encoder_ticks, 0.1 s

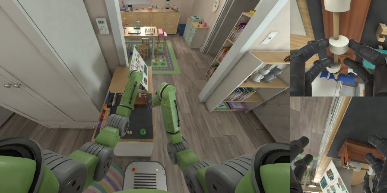R joints -15 5 24 106 119 151 21, 525 -76 147, 31 13 -94, -38 93 0, 100, tips 18 -58 147, 18 58 147, -18 58 147, -18 -58 147. L joints -14 23 35 53 29 -128 57, 646 125 114, 19 24 -95, -98 -1 -19, 28, tips 18 22 147, 18 -22 147, -18 -17 146, -18 17 146. Torso joints 733. Base. Camera 121 -10 754, 62 2 -78, 2 -100 -1
1874,2100,2316,3256,3407,3769,2292,100,18,-58,147,18,58,147,-18,58,147,-18,-58,147,1890,2304,2443,2656,2382,590,2695,28,18,22,147,18,-22,147,-18,-17,146,-18,17,146,733,0,0,2048

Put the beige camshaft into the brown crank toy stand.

1874,2100,2315,3256,3407,3768,2293,100,18,-58,146,18,58,147,-18,58,147,-18,-58,147,1889,2301,2441,2660,2376,598,2692,13,18,16,145,18,-14,144,-18,-14,145,-18,14,145,733,0,0,2048
